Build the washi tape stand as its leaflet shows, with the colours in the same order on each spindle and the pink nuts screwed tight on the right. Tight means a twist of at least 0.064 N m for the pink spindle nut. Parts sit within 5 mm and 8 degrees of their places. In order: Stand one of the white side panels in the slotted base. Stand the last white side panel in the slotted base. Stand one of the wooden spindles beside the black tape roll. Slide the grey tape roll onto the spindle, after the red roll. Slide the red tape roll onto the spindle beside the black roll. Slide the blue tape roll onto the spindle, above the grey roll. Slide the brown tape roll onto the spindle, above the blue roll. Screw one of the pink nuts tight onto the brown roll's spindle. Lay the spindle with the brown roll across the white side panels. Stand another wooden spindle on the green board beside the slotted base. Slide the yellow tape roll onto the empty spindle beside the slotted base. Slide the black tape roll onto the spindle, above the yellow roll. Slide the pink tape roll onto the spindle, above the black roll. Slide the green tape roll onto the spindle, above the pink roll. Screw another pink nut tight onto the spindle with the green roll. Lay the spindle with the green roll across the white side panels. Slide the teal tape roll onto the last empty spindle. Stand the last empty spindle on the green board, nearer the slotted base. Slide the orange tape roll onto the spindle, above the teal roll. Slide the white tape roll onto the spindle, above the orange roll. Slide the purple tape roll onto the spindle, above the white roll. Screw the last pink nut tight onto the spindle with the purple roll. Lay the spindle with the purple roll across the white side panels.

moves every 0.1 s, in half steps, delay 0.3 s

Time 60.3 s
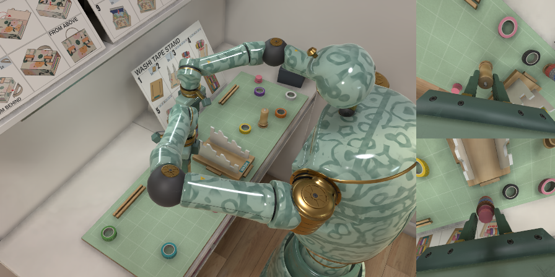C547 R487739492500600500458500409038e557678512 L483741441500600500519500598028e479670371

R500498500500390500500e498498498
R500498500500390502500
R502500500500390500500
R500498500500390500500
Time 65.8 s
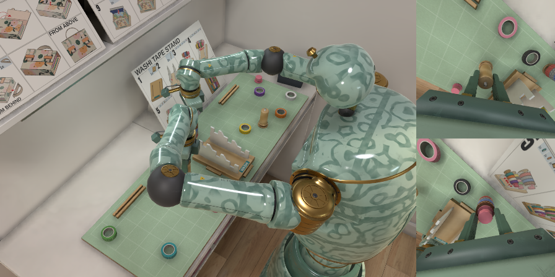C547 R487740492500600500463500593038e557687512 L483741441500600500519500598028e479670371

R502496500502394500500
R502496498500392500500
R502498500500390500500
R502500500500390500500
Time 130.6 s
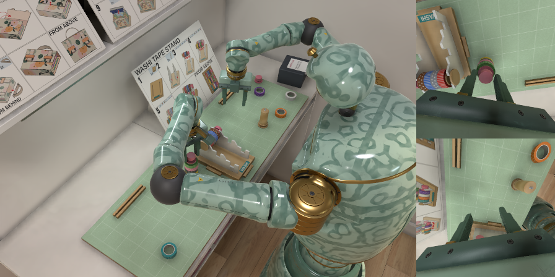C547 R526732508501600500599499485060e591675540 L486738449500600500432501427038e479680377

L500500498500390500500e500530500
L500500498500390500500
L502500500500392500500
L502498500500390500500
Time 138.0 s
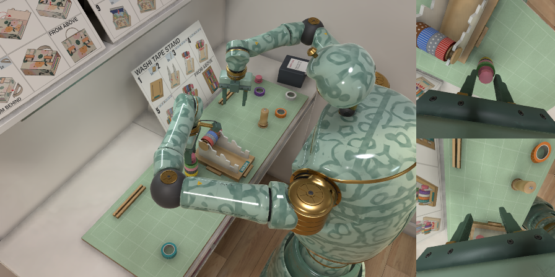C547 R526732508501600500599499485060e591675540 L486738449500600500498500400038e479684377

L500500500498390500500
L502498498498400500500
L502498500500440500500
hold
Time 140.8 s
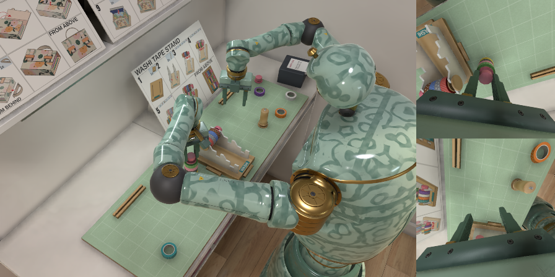C547 R526732508500600500599500485060e591676540 L486738449501600501402501480028e479676377

L496508497500612500500
L498508498500610502500
L498508498500610502500
L498508498500612500500
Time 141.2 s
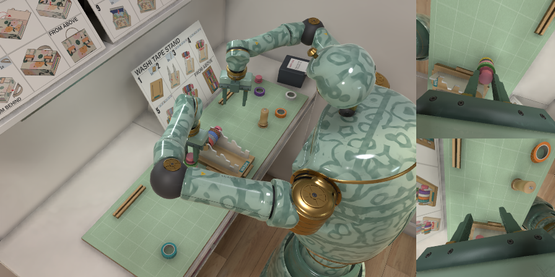C547 R526732508501600500599500485060e591676540 L486738449501600500420501560028e480672378

L498508498500610500500
L498508500500610500500
L500506500500612500500
L500504500500612500500
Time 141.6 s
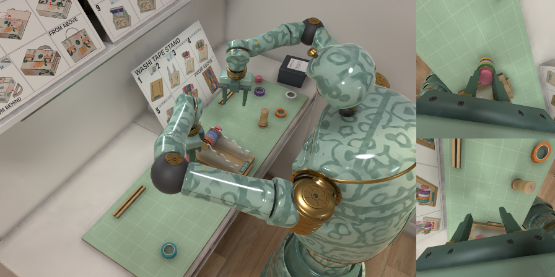C547 R526732508501600500599499485060e591676540 L486738449500600500490500600028e481668378

L500504498500582500500
L500504498500538500500
hold
hold
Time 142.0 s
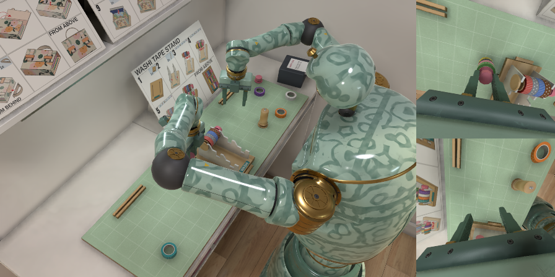C547 R526732508501600500599499485060e591676540 L486738449499600500561501579028e481666379

hold
hold
hold
L500504498500500498510
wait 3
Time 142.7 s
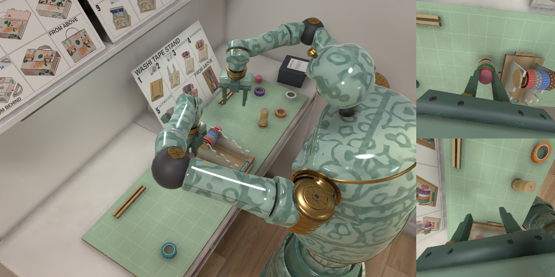C547 R526732508501600500599499485060e591676540 L486738449499600500565500576028e481666379

L500498500500494500500
L500496500500458502500
L502496498500416502500
L502498498500394500500
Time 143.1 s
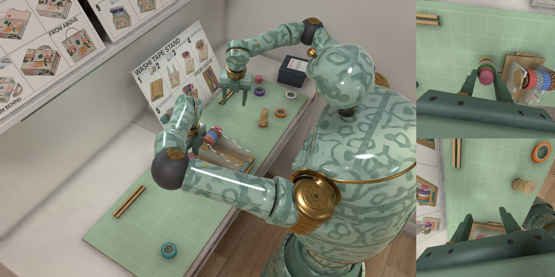C547 R526732508501600500599499485060e591676540 L486739449500600500564500577038e481666379

L500498498500390500500e495520493
L502500500500390500500
L502500500500390500500
L502500500500390502500
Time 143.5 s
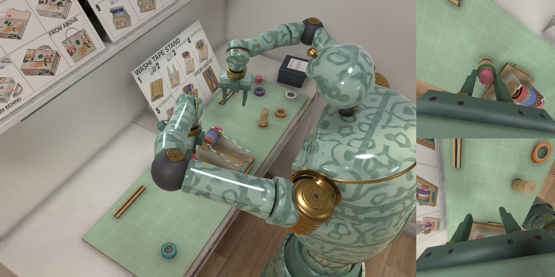C547 R526732508501600500599499485060e591676540 L486738448500600500506500600038e481669378

L502498500500390502500
L502498498500390500500
L502498498500390500500
L500500500500390500500
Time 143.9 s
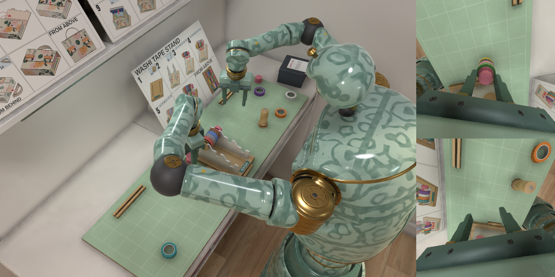C547 R526732508501600500599499485060e591676540 L486738449500600500430500572038e480672378

L500500500500390500500
L500500500500390502500
L502500500500390502500
L502498500500392500500
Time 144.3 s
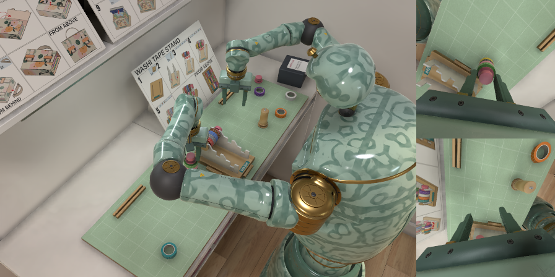C547 R526732508501600500599499485060e591676540 L486738449501600500400501496038e480676377

L500498500500390500500
L500500500500390500500
L502500500500390500500
L502500500498390500500
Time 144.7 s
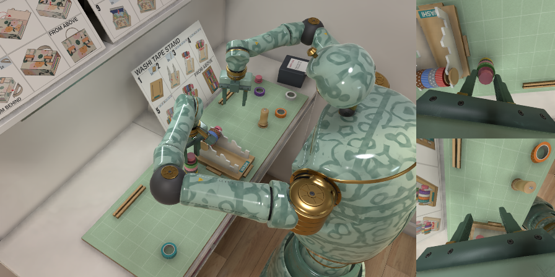C547 R526732508501600500599499485060e591676540 L486738449500600500436500423038e479680377

L500498500498390500500
L500500500500392502500
L500500500500390502500
L500498498500390500500
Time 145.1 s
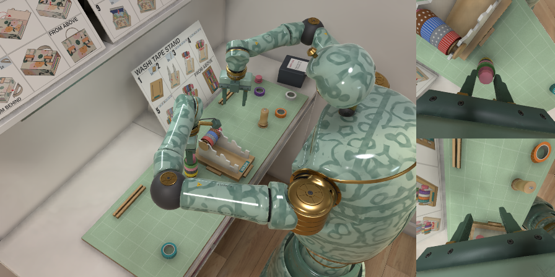C547 R526732508501600500599499485060e591676540 L486738449501600500514500401038e479685377

L500498498500394500500
L500500498500432500500
L502500500500476500500
hold
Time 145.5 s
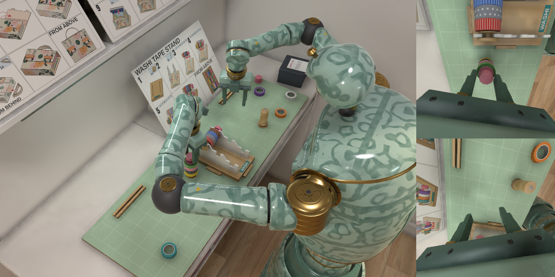C547 R526732508501600500599499485060e591676540 L486738449500600500583500444038e480690377

hold
L500500498500500500462
hold
hold
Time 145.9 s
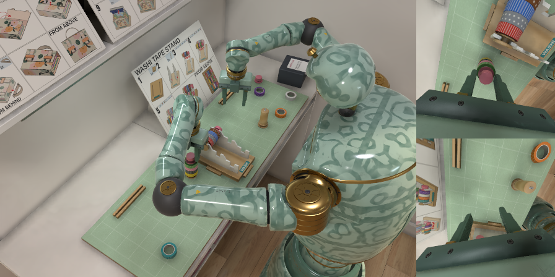C547 R526732508501600500599499485060e591676540 L486738449500600500593500462038e480690377

hold
hold
hold
hold
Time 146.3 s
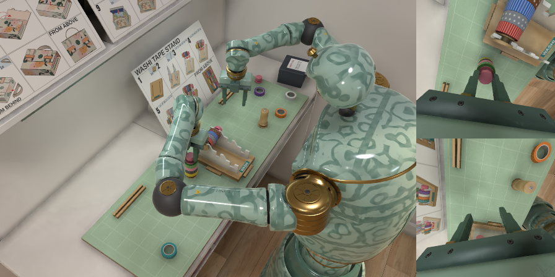C547 R526732508501600500599499485060e591676540 L486739449500600500593500462028e480690377

R500498498500516500500 L502502500
R499496496500534500500 L502506500500506500500
R495496493500550500500 L500506500500542500500e500502500
R493498493500562500500 L500506500500584500500
R494498491500568500500 L500506498500606500500
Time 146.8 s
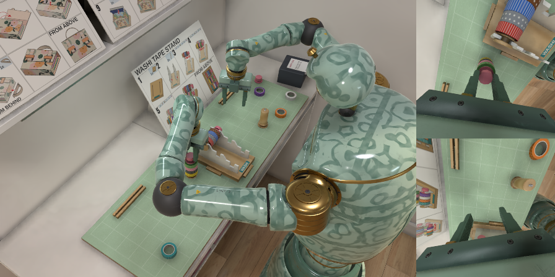C547 R526732507501600500596499473060e591676539 L486739449500600500592501461028e480690377

R495496491500570500500 L500506498500612500500
R495496491502572500500 L500506498500612500500
R495496491500574500500 L500506498498612500500
R494498491500572500500 L500508498498612500500
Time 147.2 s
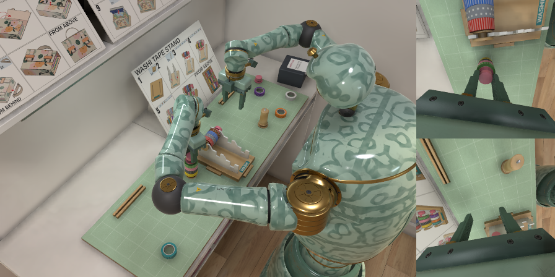C547 R524731506500600500571499430060e589678539 L486739449500600501543501410028e479686377

R494498491500572500500 L500508498500612500500
R494496491500572500500 L501510496500610500500
R495498491500572500500 L501512496500610500500
R494498491500572500500e489520494 L500512498498612500500
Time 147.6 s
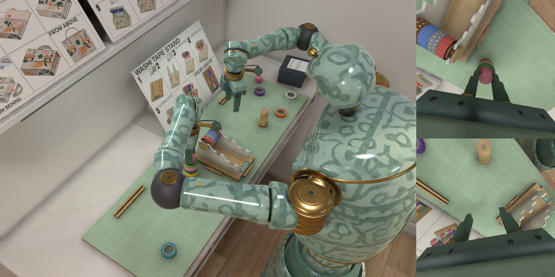C547 R523731504500600500524500403060e587681538 L486739449500600501462501408028e479681377

R494498491500572500500e489522494 L498512498498612500500
R494498491500572500500 L499512496500610500500
R494498491500572498500 L499512496500612500500
R494498491500572498500 L498512498500612500500
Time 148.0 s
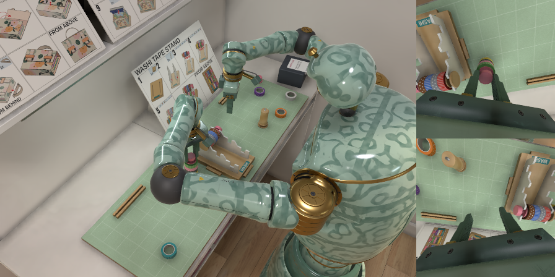C547 R522730502500600500469499405060e585685537 L486739449501600500406501467028e480676377

R494498491500572500500 L498512498500612500500
R494500491500572500500 L498512498500612500500
R494500491500572500500 L498512498500612500500
R493500493502572500500 L498512498500612500500
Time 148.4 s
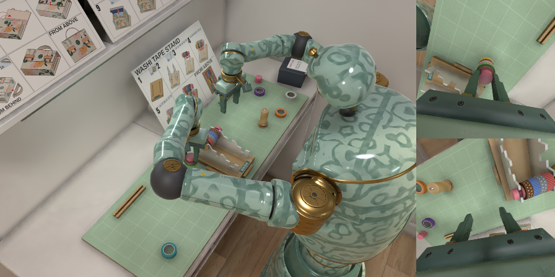C547 R521730500500600499424500435060e583688536 L486739449501600500412500548028e480672378

R494500491500572500500 L498512498500612500500
R494502491500572500500e491502494 L500512500500610500500
R493502493500572500500e492494497 L500512500500612500500
R493504493500568500500e493498495 L500512500500612498500
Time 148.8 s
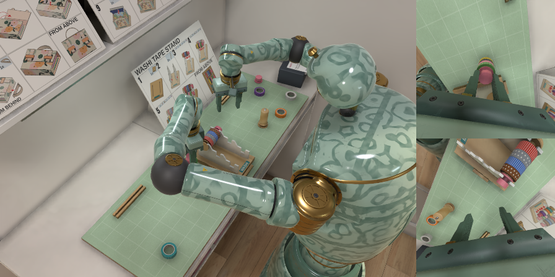C547 R519730498499600500401499485060e581691534 L486739448500600500476500597028e481669378

R495504491500562500500e493502495 L500512500500606498500
R495508493500552500500e493506495 L500508498500570500500
R497510495500540500500e496506497 L502504498500528498500
R498506498500522500500e498502500 L500504500
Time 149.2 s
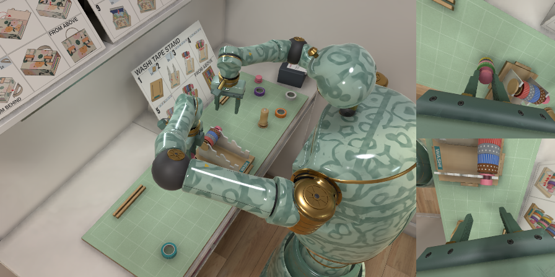C547 R518731496499600500407499536060e579691533 L486738449499600500554500584028e481666379

hold
hold
R500500500498500500500
R500500500
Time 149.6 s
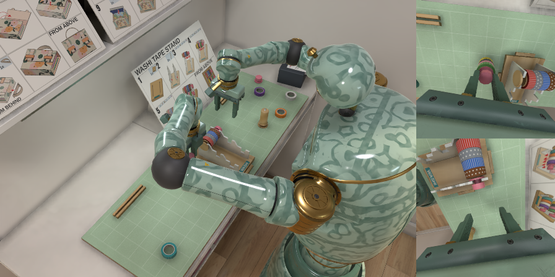C547 R518732495500600500415499553060e579692533 L486738449500600500564500577028e481666379

R500500500500500500500
R500500500500500500484 L502504498500500500532
hold
hold
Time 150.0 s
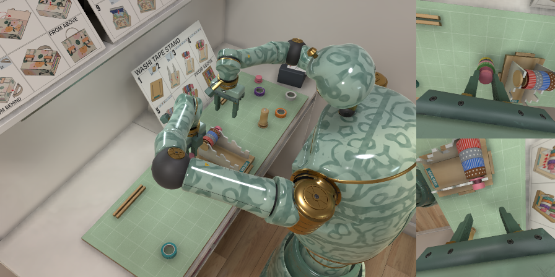C547 R518732495500600500416500554060e579692533 L486738449500600500564500577028e481666379

hold
R500498498 L500496500
R493496484495498503500 L499478496500498500500
R481494468489496506500 L498460489500494500500
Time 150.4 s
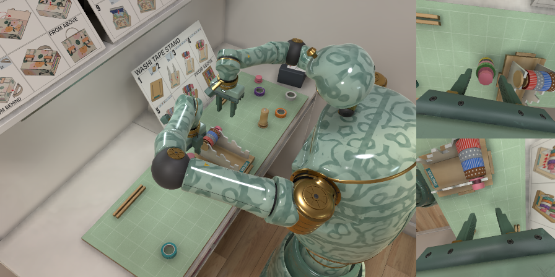C547 R518732495500600499416500554044e579692533 L486739449500600500564500577060e481666379

R469490454482496509500 L493464460500476500500
R463488443478494512500 L486478427500458500500
R460488436475494514500 L480496403500446500500
R459488434473494516500 L480508395500438500500
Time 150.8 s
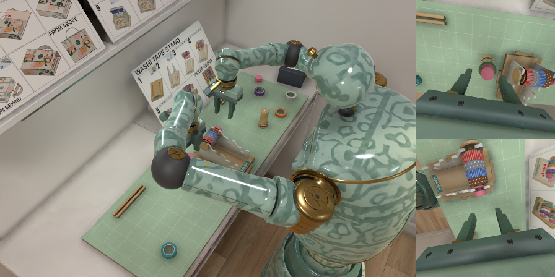C547 R514731489496600491414501552044e576694531 L485733445500600500557500582060e481663374

R459488434473494516500 L480516393500436500500
R459488434473494516500 L480518395498436500500
R459488434473494516500 L480522395498436500500
R458488436473494516500 L480526395498438500500
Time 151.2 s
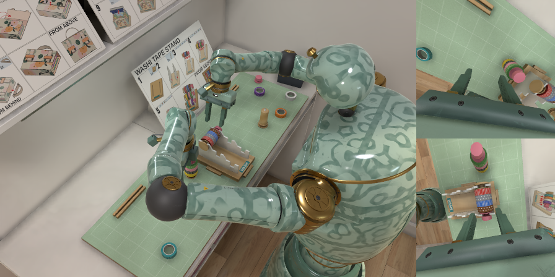C547 R505728475487595472412502547044e571701525 L481734423500600501517499599060e481665352

R458490436473494516500 L480528395498438500500
R460492436473494514500 L481530397498438500500
R462494439473494514500 L481534399498440502500
R463498443475494514500 L480538403498444502500
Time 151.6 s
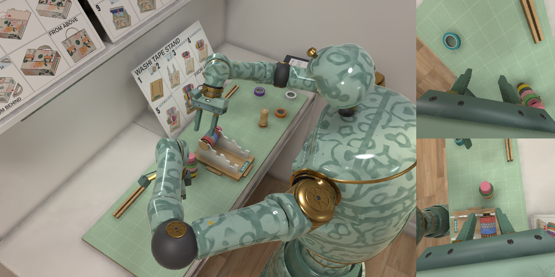C547 R495726461479585452410501543044e566709517 L476740400500600500469500595060e488671330

R471504454482496511500 L487536425498456500500
R482508466486498510500 L491532448498468500500
R491508482 L495520473
L499506492500496502500
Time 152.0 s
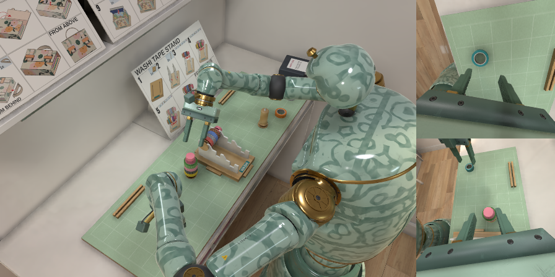C547 R488726448475574437408501538044e563715509 L473747380500600500434500575060e498678314

hold
hold
hold
hold
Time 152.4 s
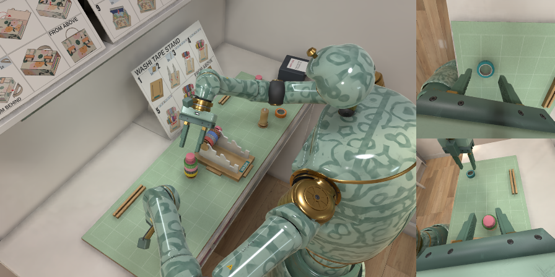C547 R487727446473571435408500538044e563717507 L472750376500600500429500570060e500680311

R500498500500498500500
R500500502
R502500500
hold
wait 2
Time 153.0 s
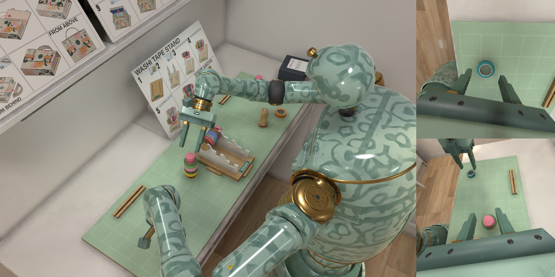C547 R486727446474571435407500537044e563717507 L472750376500600500429500570060e500680311

R500524498500502500500 L500524500
R500548498e513532486 L500548498
R498550498e515532486 L500550498
R500538498 L500536500
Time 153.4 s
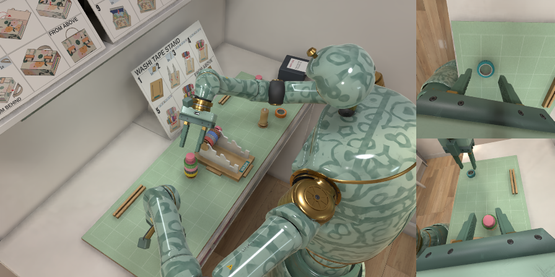C547 R487729446473571435407500538044e563718507 L472752376500600500429500570060e499680312

R502520500 L500518500502500500500
hold
hold
L502500500
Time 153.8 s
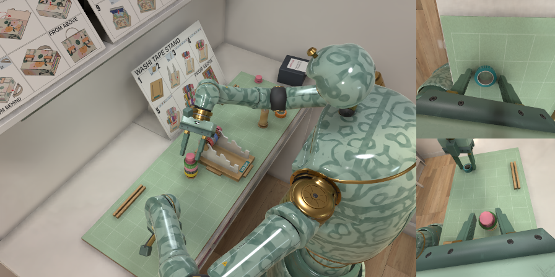C547 R486737446473571435408500538044e566723505 L472761376500600500429500570060e498682313

hold
R500500500500500500460 L500498500500500500460
R500500500500500500460 L500498500500500500460
R500498498500500500460 L500498500500500500460
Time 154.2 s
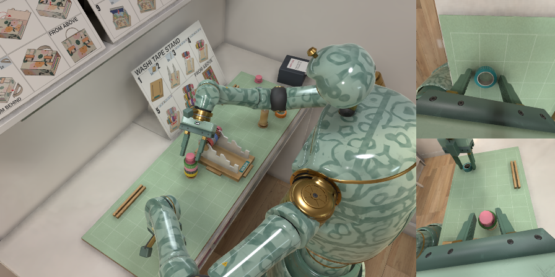C547 R486737446473571435408500538044e566723505 L472761376500600500429500570060e498682313

R502498498500500500490 L502500500500500500490
R502494500500500500490 L502496500500500500490
R504474503502498502490 L502484500500500500490
R507452505505490509500 L502470502
R518446513514472527500 L506462509
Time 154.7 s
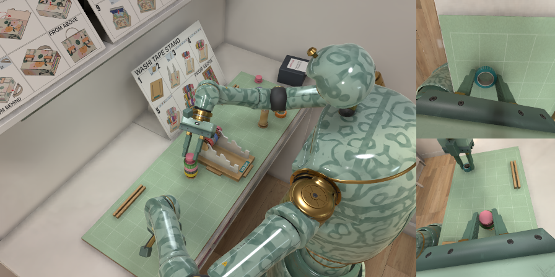C547 R486737446473571435408500538028e566723505 L472761376500600500429500570044e498682313

R531450522521452542500 L511456516498504500500
R536462529526442549500 L516450525498506500500
R538474529528440552500 L519450530500506500500
R538482529527440553500 L521450532500506500500
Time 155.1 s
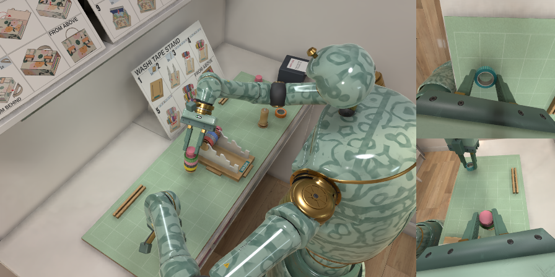C547 R489728448472572436404484524028e566717511 L473754378500600500429500570044e498680313

R538488529528440552500 L522450536500506500500
R538492529529440552500 L524454539500506500500e481470529
R536494529529440552500 L524458539500508498500e483470527
R536496529528438552500 L522464536500506498500
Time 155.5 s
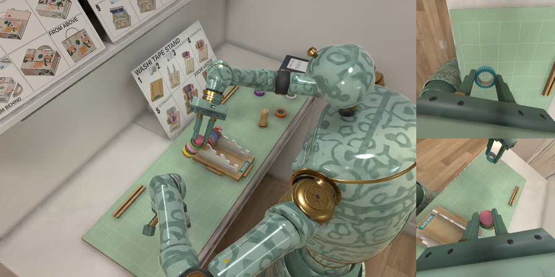C547 R497723455472573438419447475028e572712521 L477743384500600500432500574044e496677316

R536500527528438552500 L521474532500506500500
R536502529527440553500 L516484527500506500500
R536502529527440553500 L513494520
R536506527528440552500 L508498512
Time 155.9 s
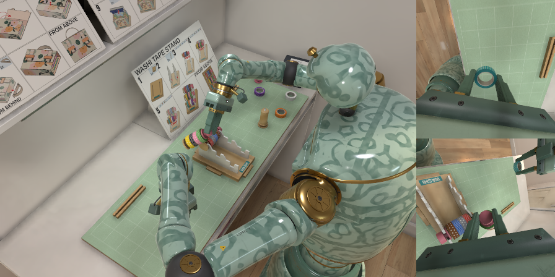C547 R505722461470575441465434434028e580709529 L482735393500600500436500577044e492671323

R536510527529440552500
R536514529529440554500
R536518527528442552500
R536528527526442551500
